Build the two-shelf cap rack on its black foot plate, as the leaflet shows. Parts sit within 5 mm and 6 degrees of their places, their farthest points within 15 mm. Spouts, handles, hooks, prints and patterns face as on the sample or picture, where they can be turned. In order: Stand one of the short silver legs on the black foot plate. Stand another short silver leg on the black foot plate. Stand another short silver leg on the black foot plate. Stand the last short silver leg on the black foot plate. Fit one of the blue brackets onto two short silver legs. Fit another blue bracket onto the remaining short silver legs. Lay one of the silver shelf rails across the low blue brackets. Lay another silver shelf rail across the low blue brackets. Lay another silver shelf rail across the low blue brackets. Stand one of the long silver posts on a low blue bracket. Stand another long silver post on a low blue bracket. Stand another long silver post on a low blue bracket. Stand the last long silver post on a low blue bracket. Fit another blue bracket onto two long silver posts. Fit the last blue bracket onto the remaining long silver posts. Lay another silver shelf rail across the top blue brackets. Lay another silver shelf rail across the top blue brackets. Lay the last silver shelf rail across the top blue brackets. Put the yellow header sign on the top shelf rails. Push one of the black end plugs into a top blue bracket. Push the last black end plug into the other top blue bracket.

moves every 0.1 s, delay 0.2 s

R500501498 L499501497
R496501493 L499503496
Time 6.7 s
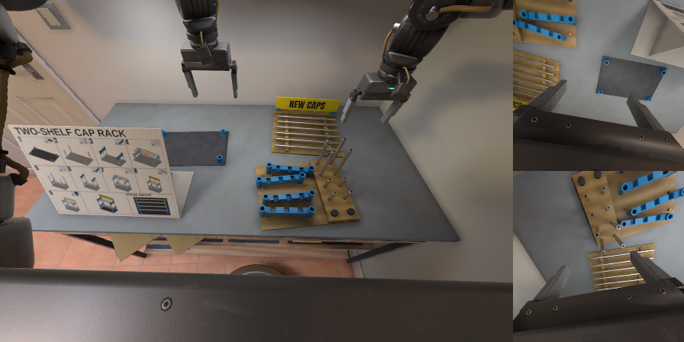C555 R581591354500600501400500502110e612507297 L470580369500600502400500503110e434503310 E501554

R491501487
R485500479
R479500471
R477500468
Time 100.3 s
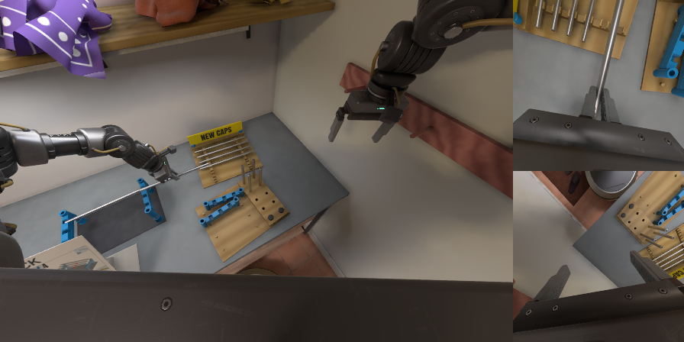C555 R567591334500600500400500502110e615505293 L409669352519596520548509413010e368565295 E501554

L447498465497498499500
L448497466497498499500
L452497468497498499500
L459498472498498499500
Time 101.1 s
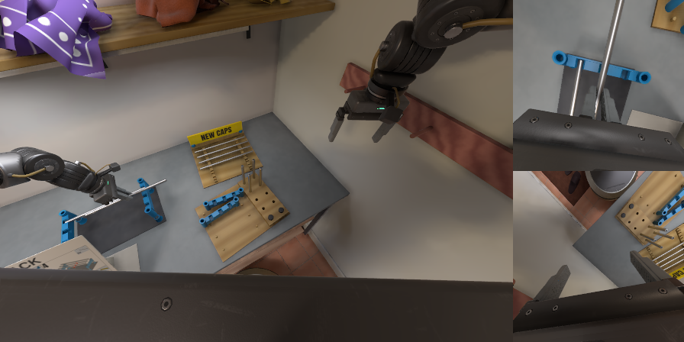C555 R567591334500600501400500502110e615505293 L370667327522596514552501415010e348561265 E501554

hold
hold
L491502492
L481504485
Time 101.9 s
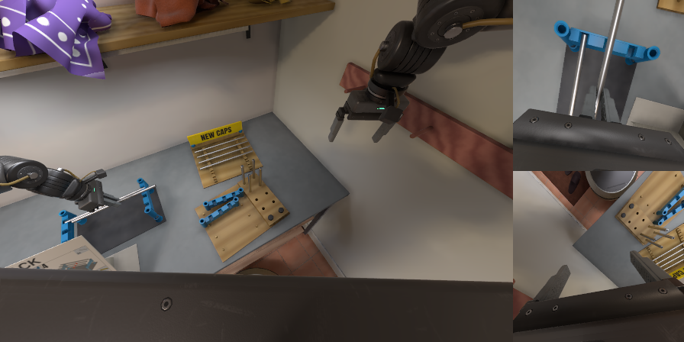C555 R567591334500600500400500502110e615505293 L361668321522597514552501415010e346561258 E501554

L484512488
L494514495
L499514499
L500513499
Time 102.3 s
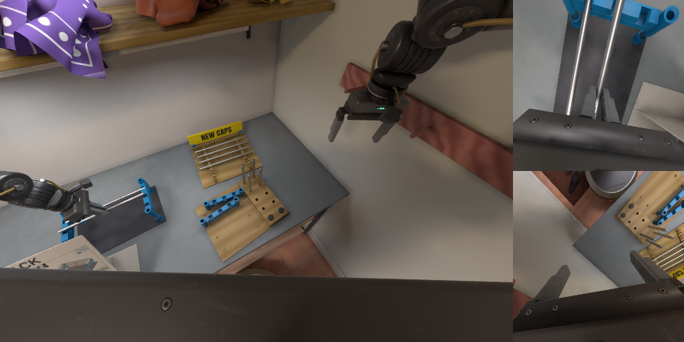C555 R567591334500600501400500502110e615505293 L350673314522596514553500415010e345563254 E501554

L500512498
L499511497
L500505498
L501502498
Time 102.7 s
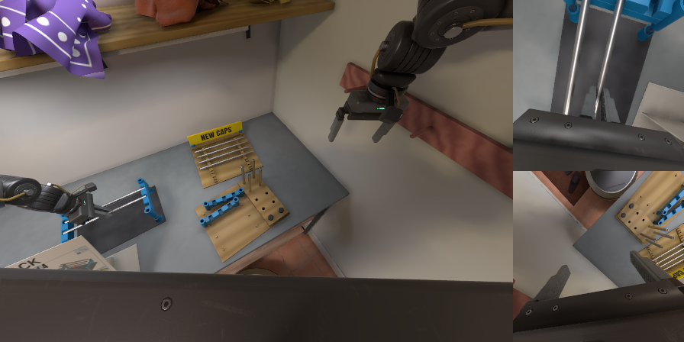C555 R567591334500600500400500502110e615505293 L349679313522597514553500415010e346565257 E501554

L501501499499500500500
L500501499
hold
hold
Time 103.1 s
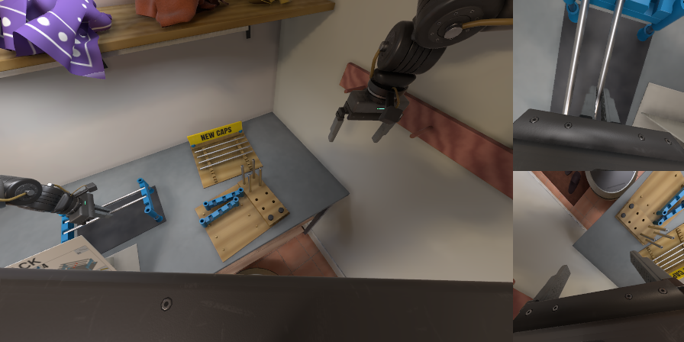C555 R567591334500600500400500502110e615505293 L350679313522596514553500415010e346565257 E501554

L501502498
L501502499500500500523
hold
hold
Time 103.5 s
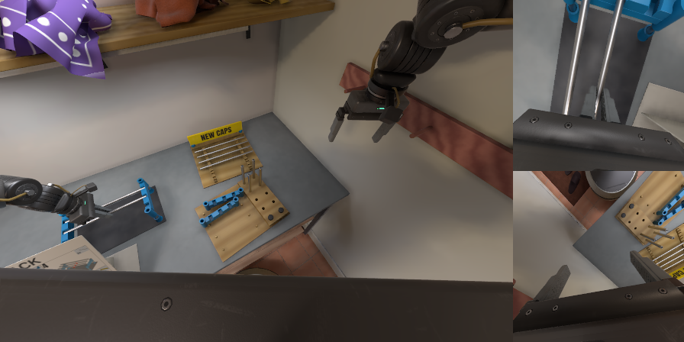C555 R567591334500600501400500502110e614505293 L349679314522596514553500415010e346565257 E501554

hold
L500498498
L501489498
L503478500500500500511
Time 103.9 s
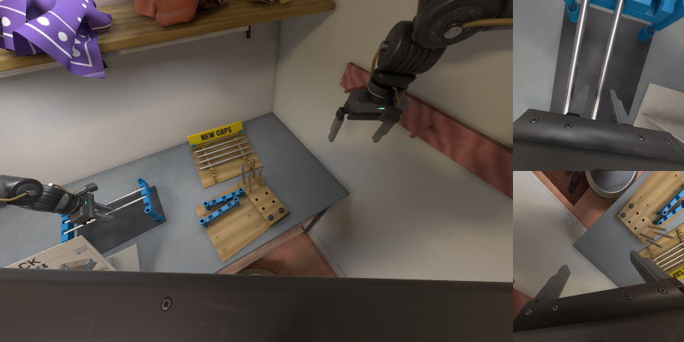C555 R567591334500600500400500502110e615505293 L350679313522596514553500415033e346566257 E501554

L514474509501501501500
L527477519502501502500
L540487528503501502500
L548496534503502502500
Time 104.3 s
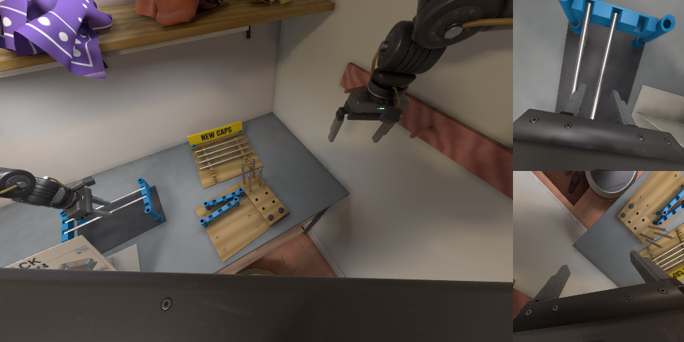C555 R567591334500600501400500502110e615505293 L354670317521597515552502415044e345562255 E501554

L551501535503502502500
L550501535504501502500
L550500535504501502500
L551499535504502502500e528506552
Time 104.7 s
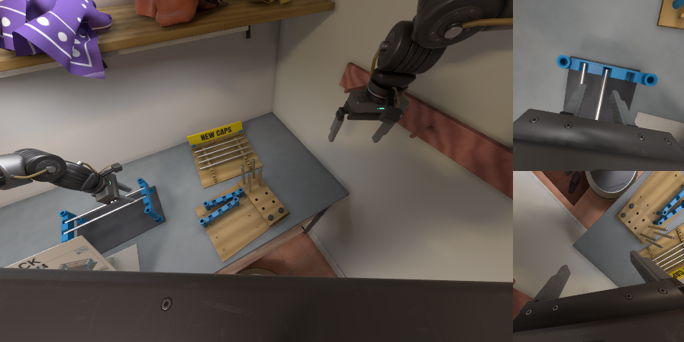C555 R567591334500600500400500502110e614505293 L373668331518596519550507414044e348563264 E501554

L551500535504502502500e532505553
L551500536504502502500
L550500536504501502500
L549500535504501502500
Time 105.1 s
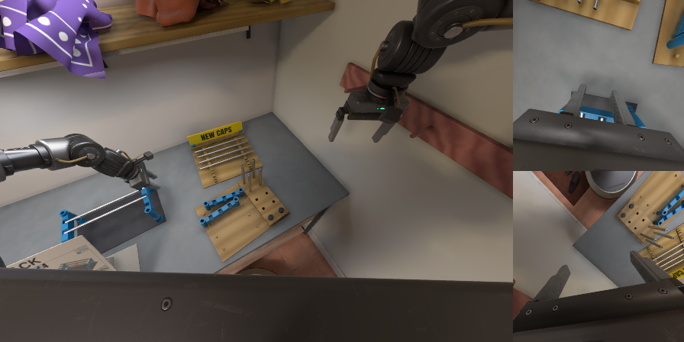C555 R567591334500600501400500502110e615505293 L393668345516596523548513413044e357564281 E501554

L550500534504502502500
L550500534504502502500
L550500535504501502500
L549500534504501502500
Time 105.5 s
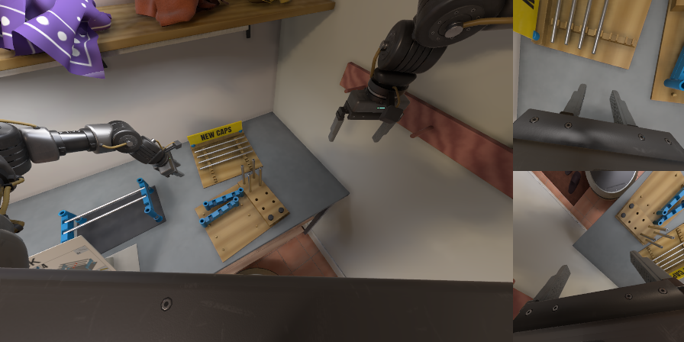C555 R567591334500600501400500502110e615505293 L417668363514595529545520413044e371567298 E501554

L550500534505501502500
L551500534505502502500
L550499534504502502500
L549499534504501502500
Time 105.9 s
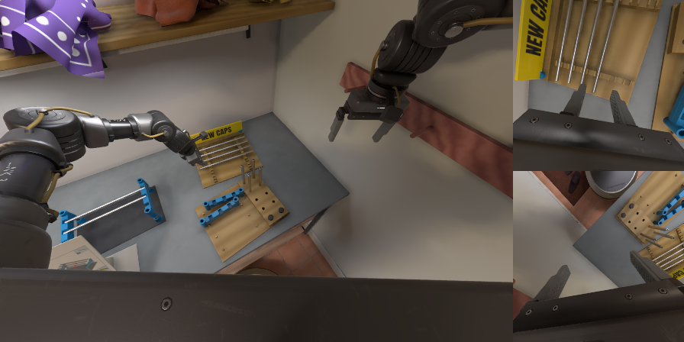C555 R567591334500600500400500502110e614505293 L438668379512593534543526414044e390570312 E501554

L545499530504501502500
L540499525504501501500
L529499517503501501500
L517499510
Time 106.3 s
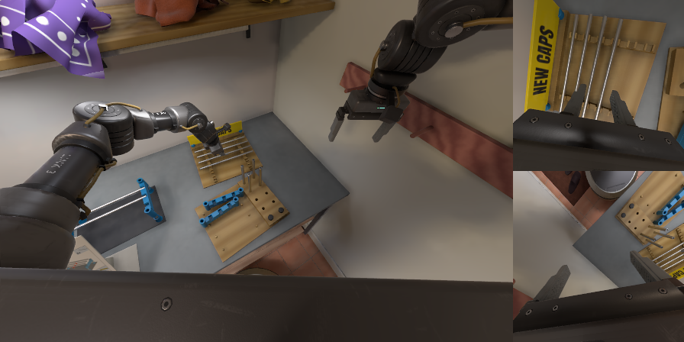C555 R567591334500600500400500502110e614505293 L459668394510592539540532414044e414573321 E501554

L507500503
L501500498
hold
hold
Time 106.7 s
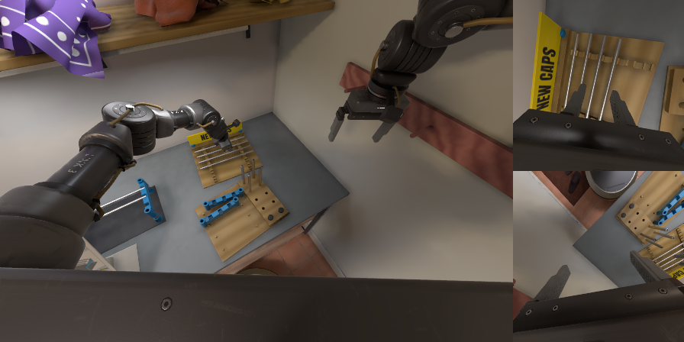C555 R567591334500600500400500502110e614505293 L466667399510591540539534414044e426575323 E501554

L496512493500500500475
L494524490
L491536488501500500500
L490541487
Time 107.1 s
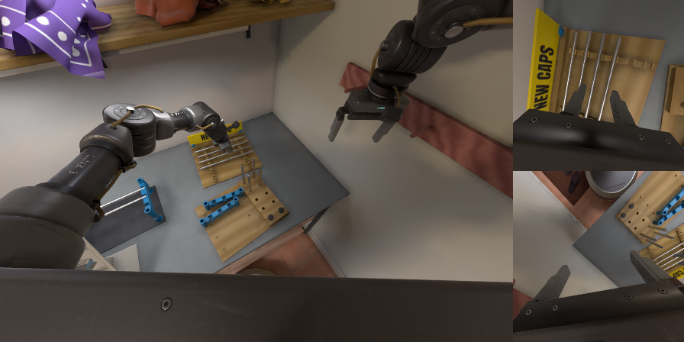C555 R567591334500600501400500502110e614505293 L465671398510591540539533414044e426576323 E501554

L491539490
L493531495
L495525497500500501500
L495517497499500501500
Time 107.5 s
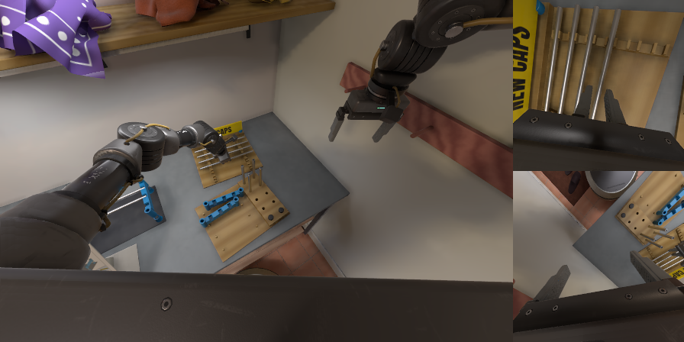C555 R567591334500600500400500502110e615505293 L462685396510591541540534415023e427587320 E501554

L498507496
hold
hold
L497498490501500500481
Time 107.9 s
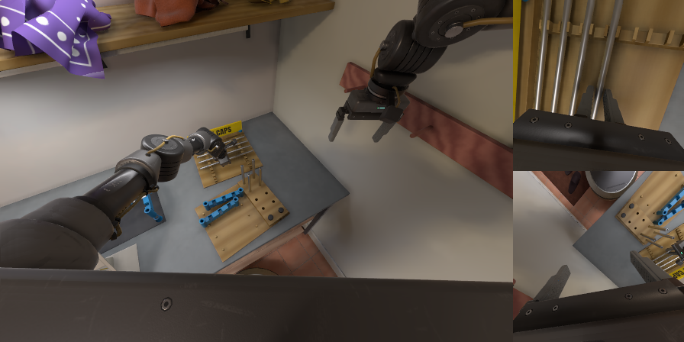C555 R567591334500600501400500502110e614505293 L461694398510591540539533414019e437595317 E501554

hold
hold
hold
hold
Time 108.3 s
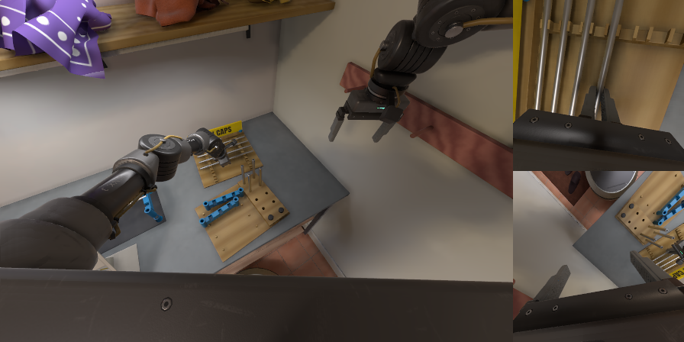C555 R567591334500600500400500502110e615505293 L461694398510591541539534415011e436594317 E501554

hold
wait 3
L499497491
hold
hold
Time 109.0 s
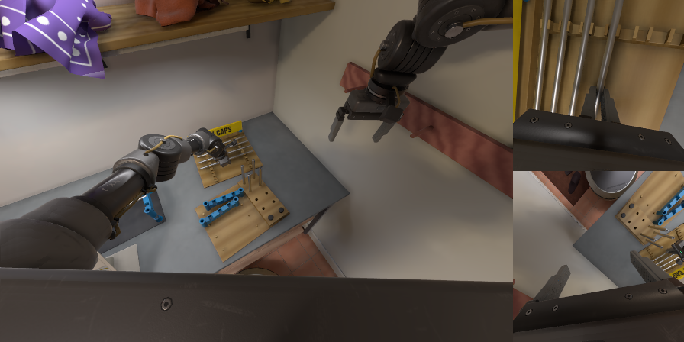C555 R567591334500600500400500502110e615505293 L461694398510591541539534415010e436594317 E501554

L498489492
L497478492e495492503
L489472486499500500500e476490502
L479473478498499499500e462489499
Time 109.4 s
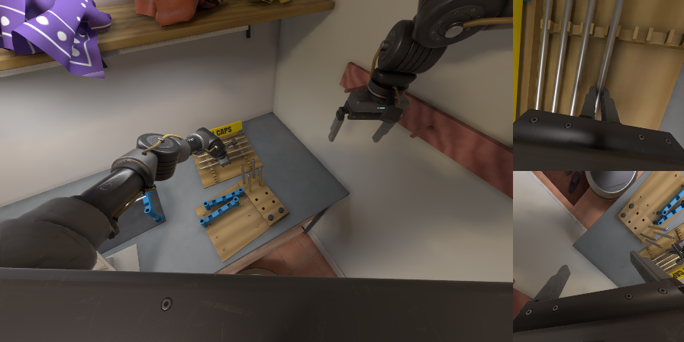C555 R567591334500600500400500502110e614505293 L461692397510591541539534415010e433593317 E501554

L466478470497499498500e452488495
L457482462495498497500
L453486457495498497500
L453486456495498498500
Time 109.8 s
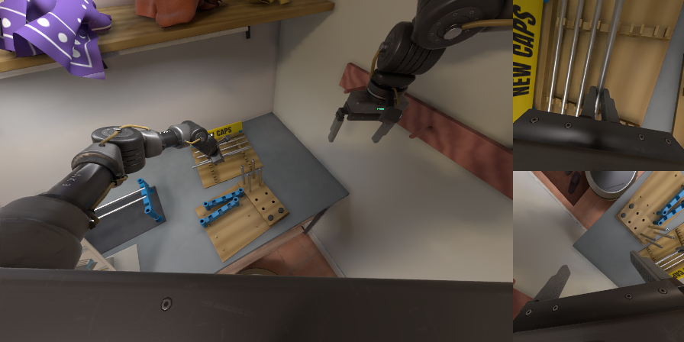C555 R567592334500600500400500502110e614505293 L453681390510591539540532414010e411586317 E501554

L453486456494498498500
L453486457494498497500
L452487457495498497500
L452488456495498498500
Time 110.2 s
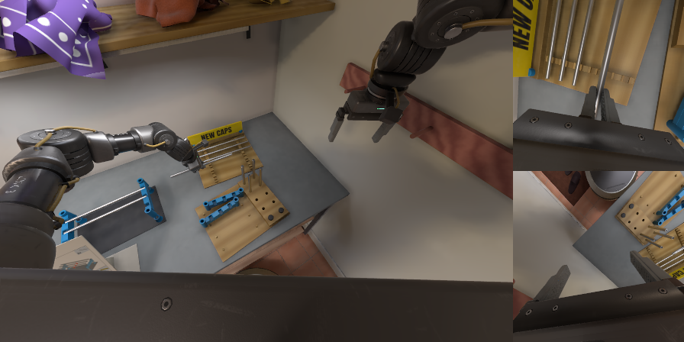C555 R567591334500600500400500502110e615505293 L433675372512593533544525414010e385580307 E501554

L452492455494498498500
L452496455494498497500
L451498455495498497500
L452498456495498497500
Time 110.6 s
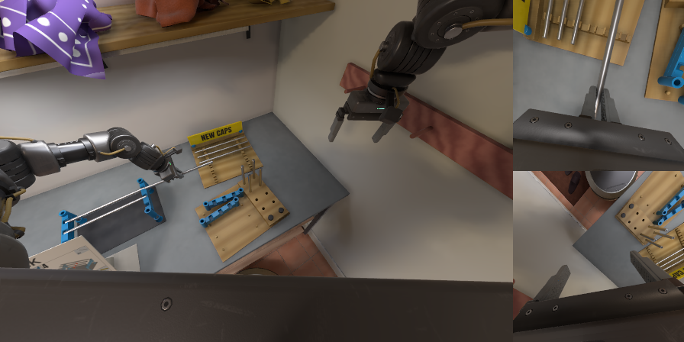C555 R567591334500600500400500502110e615505293 L413669354515595527547517413010e366574291 E501554

L452498456495498497500
L452498456495498497500
L456498459495499498500
L461498463496499498500
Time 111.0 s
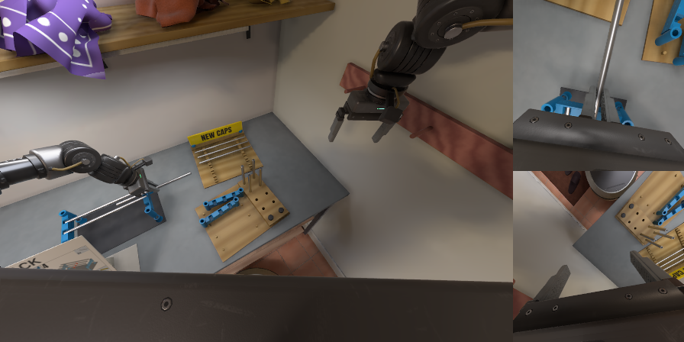C555 R567591334500600500400500502110e615505293 L395668338518596521550509414010e352569271 E501554

L471499472497499498500
L481500481498499499500
L490500490
L497500496499500500500
